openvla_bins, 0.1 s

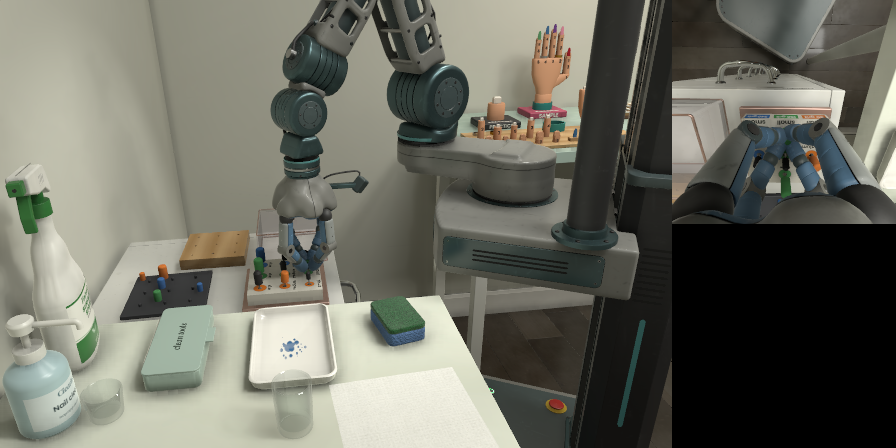R -50 64 942, 3 92 39, -63 32 -71, 2, tips 0 -6 155, 12 0 156, 0 14 157, -8 0 155. Base. Camera 485, -4 -92 -40

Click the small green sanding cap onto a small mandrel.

128 126 127 128 128 128 0 128 118 136 144 128 142 128 145 142 114 128 141 128 128 128
